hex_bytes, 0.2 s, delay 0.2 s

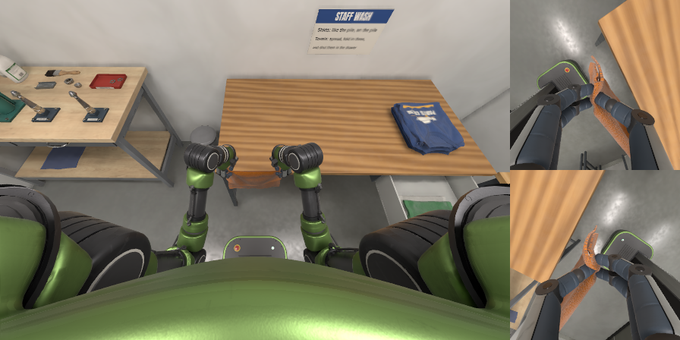R 98 630 319, 0 100 7, 60 5 -80, 0, tips 0 -8 142, 12 8 144, -12 7 144. L -105 629 318, 0 100 6, 60 -5 80, 0, tips 0 8 142, 12 -9 145, -12 -10 145. Base. Head 0 63. Camera 1663, 0 89 45, 100 0 0

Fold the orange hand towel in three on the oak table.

7F580B89D800800800FFF8008008008008008008008008007F27F089381D7E97E8FFF800800800800800800800800800800800800800800
